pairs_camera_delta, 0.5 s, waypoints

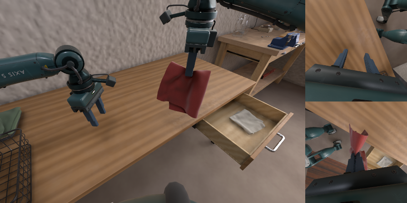R 109 -91 398, 0 76 65, 23 -63 74, 3. L -192 53 471, 10 77 63, -14 64 -76, 50. Base. Head 8 40. Camera 1306, 0 -76 -65

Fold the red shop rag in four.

R: position x=+0 y=+0 z=+0 grip=+2 | L: position x=-2 y=-8 z=+5 rotation rx=-0.5 ry=+4.1 rz=-5.5 grip=-3 | base forward=+0 left=+0 turn_left=+0.0
